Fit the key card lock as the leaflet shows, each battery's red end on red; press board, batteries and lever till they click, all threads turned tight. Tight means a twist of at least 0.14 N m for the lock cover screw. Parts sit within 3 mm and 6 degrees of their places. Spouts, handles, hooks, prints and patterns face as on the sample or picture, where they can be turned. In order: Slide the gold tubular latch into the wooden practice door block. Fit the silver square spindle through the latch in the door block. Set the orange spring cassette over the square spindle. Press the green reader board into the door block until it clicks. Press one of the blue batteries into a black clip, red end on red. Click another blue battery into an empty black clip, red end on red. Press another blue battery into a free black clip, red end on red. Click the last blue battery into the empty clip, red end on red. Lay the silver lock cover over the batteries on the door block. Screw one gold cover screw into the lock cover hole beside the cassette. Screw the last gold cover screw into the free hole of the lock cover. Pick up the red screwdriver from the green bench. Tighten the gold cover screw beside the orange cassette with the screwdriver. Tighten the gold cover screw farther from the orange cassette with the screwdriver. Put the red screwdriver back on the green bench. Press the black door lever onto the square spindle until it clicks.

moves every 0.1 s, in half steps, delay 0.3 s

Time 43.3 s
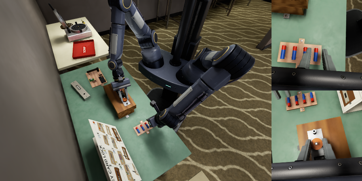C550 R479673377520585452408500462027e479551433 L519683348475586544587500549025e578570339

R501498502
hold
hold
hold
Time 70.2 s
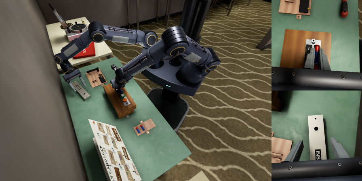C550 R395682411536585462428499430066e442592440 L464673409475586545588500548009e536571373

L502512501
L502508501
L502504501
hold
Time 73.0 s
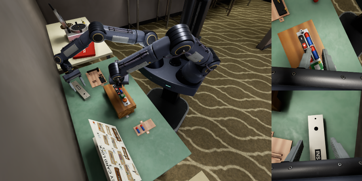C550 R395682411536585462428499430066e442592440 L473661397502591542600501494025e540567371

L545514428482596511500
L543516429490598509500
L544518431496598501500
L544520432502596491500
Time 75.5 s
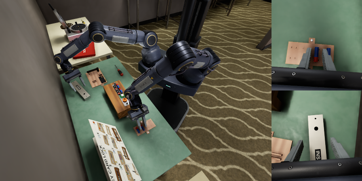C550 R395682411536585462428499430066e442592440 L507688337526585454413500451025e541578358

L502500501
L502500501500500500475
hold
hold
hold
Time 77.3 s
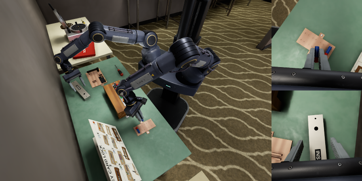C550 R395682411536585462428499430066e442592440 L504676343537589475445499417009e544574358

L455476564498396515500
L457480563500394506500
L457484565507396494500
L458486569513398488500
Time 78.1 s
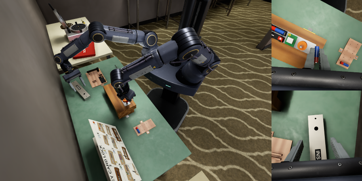C550 R395682411536585462428499430066e442592440 L485663371515596522582500442009e544568364

L443514573524410504500
L448524563514424505500
L465528540507448502500
L485528521502472501500
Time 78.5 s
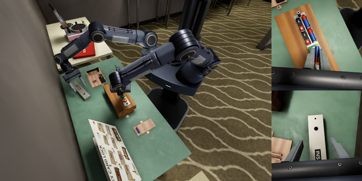C550 R395682411536585462428499430066e442592440 L474663387496589546600500509009e543569364

L497518505501488502500
hold
hold
L502498501
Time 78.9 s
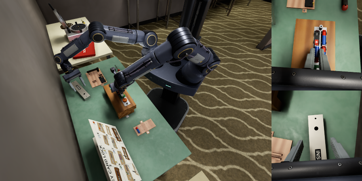C550 R395682411536585462428499430066e442592440 L466668396475585547588500547009e541569367

hold
hold
L502502499
L502506499
L502512499e496514491
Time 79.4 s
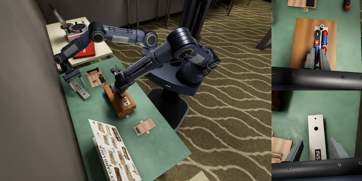C550 R395682411536585462428499430066e442592440 L465669396474585546588500548009e541569367

L502514499
L502516499
L502516501
L502518501
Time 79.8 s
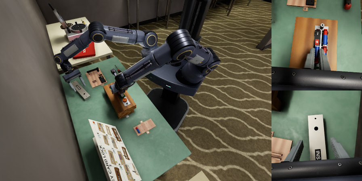C550 R395682411536585462428499430066e442592440 L465671396474585546588500548009e541570366

L502520501
hold
hold
L502514499
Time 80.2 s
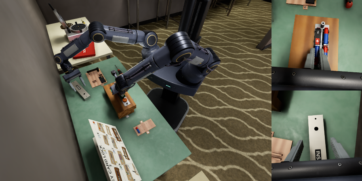C550 R395682411536585462428499430066e442592440 L465673396474585546588500548009e540572365

L502510499
L502506499
L502502501
hold
hold
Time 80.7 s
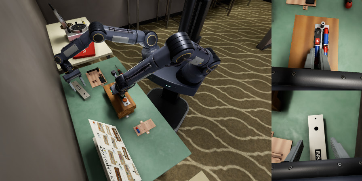C550 R395682411536585462428499430066e442593440 L465673396474585547588500548009e540572365

L502498501500500500500
hold
hold
hold
L502498501500500500510
L502498501500500500504
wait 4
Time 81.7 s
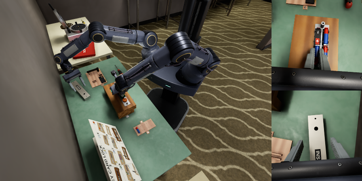C550 R395682411536585462428499430066e442592440 L465673396474585547588500548009e540572365

L504498501
L504488501500502500500
L502472499499504498500
L510444491498518499500
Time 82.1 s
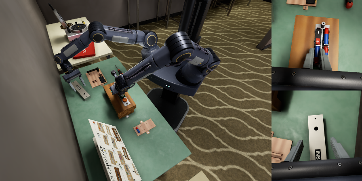C550 R395682411536585462428499430066e442592440 L465673396474585546588500548013e540572365

L517422479498536499500
L528408464494554500500
L535408453489566497500
L543406443481578499500
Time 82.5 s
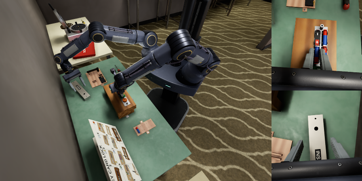C550 R395682411536585462428499430066e442592440 L466668395477585547590500544013e541570366

L544414439473586501500
L546416430469592506500
L545422426470594510500
L544430422476596512500
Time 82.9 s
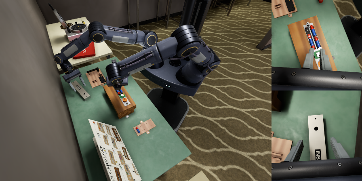C550 R395682411536585462428499430066e442592440 L472649386499589545600501501013e545566367

L545436420483600513500
L548446415491602506500
L553454410498604501500
L553478410501600489500
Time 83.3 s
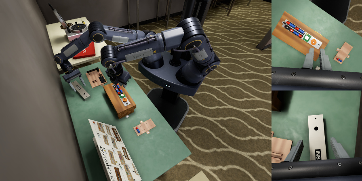C550 R395682411536585462428499430066e442592440 L481633371515597521579501438013e549561369

L555504409501598481500
L551540420499594471500
L545568428493594467500
L533590444490592470500e482526486
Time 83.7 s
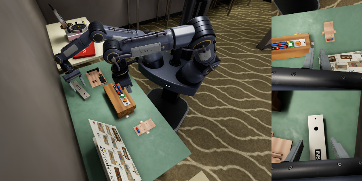C550 R395682411536585462428499430066e442592440 L490624353523597504519500402013e554559365

L520600458487588474500e484524488
L511604472487578483500
L505608480489570490500
L501606489495554497500
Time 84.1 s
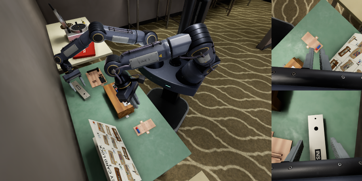C550 R395682411536585462428499430066e442592440 L498634339538591484462499408013e552564361

L501608496498538499500
L499608498500520500500
L500604500
L502580499
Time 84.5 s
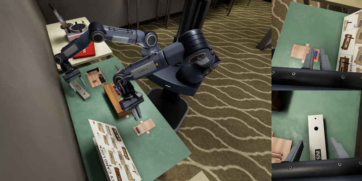C550 R395682411536585462428499430066e442592440 L500658333530585456418500443013e549568359

L502556501499500502500
L502530501
hold
hold
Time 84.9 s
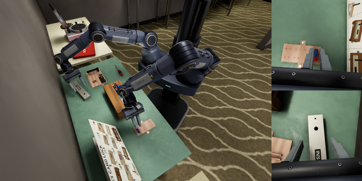C550 R395682411536585462428499430066e442592440 L499678333527585454413501451013e543577357

hold
L502514499500500500512
L502530499e491526490
L502538499
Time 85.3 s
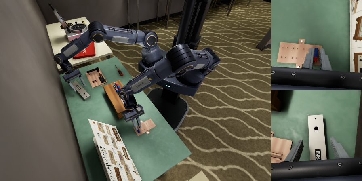C550 R395682411536585462428499430066e442592440 L500683333526584453413500451013e541579357

L502536501
L502524501500502500500
hold
hold
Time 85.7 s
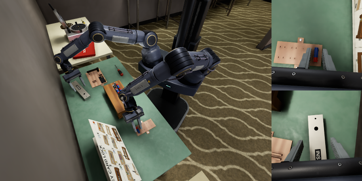C550 R395682411536585462428499430066e442592440 L499688333526584453413500451025e540583356

L502498499500500500475
hold
hold
hold
hold
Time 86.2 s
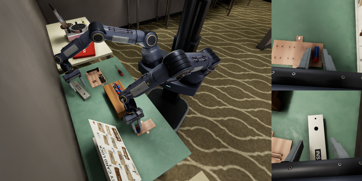C550 R395682411536585462428499430066e442592440 L499691333526584453412500452025e538585356

hold
L502496499
L502482499
L502462501
L502432501501498502500
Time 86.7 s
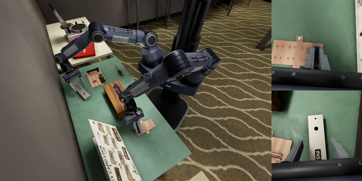C550 R395682411536585462428499430066e442592440 L500691333526584453412500452009e538585356

L502408501500494500500
L503392503502478501500
L504390507502462501500
L504388514505446505500
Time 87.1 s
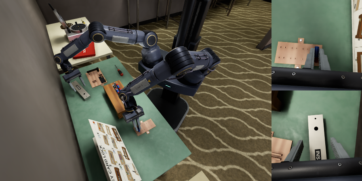C550 R395682411536585462428499430066e442592440 L500687333526584453412500452009e541580356

L499392521508438508500
L495392526512428513500
L489394536511422520500e520482499
L479398547511416526500
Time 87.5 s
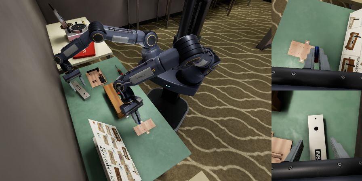C550 R395682411536585462428499430066e442592440 L500662334534586462427499432009e547571359

L474410557508414529500
L462424574503408528500
L453446587498408523500
L447476597497404513500
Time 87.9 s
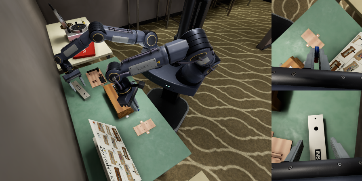C550 R395682411536585462428499430066e442592440 L497640341535593489473499404009e552565359

L447502599500404506500
L451526598505402497500
L453540597511402489500
L453552595521406486500
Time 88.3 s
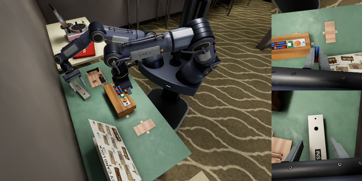C550 R395682411536585462428499430066e442592440 L489629356521598506530499405009e553560365

L454558593528408488500
L456564586529412492500
L457570580528416497500
L457574573523424500500
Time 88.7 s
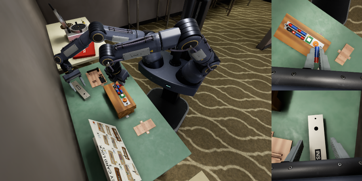C550 R395682411536585462428499430066e442592440 L477636379514595527588500453009e545563370

L458580567517428502500
L462582560511438503500
L471578547505450505500
L483564529503466503500
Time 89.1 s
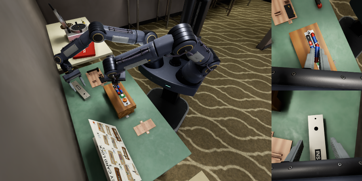C550 R395682411536585462428499430066e442592440 L467651396495588548599500510009e542567370

L493542512501480502500
L499522502
hold
hold
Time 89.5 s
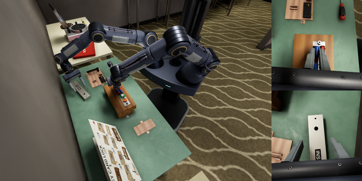C550 R395682411536585462428499430066e442592440 L461665406477585548590500543009e537570372

hold
L502502501
L502506501
L502512501
L502514499
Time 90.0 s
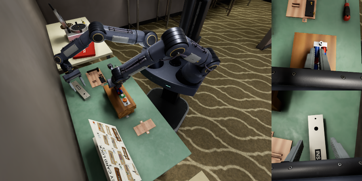C550 R395682411536585462428499430066e442592440 L460669406474584547588500548009e537571372

L502516499
L502516499
L502518499e494516491
L502520499
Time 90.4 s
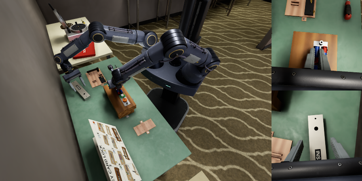C550 R395682411536585462428499430066e442592440 L460672407474584547588500548009e536573372

hold
hold
L504516499
L504510499
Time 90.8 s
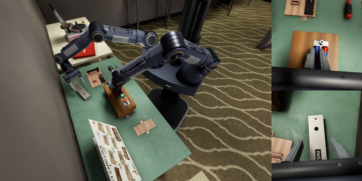C550 R395682411536585462428499430066e442592440 L460673407474584547588500548009e535574371

L504506499
L502502499
hold
hold
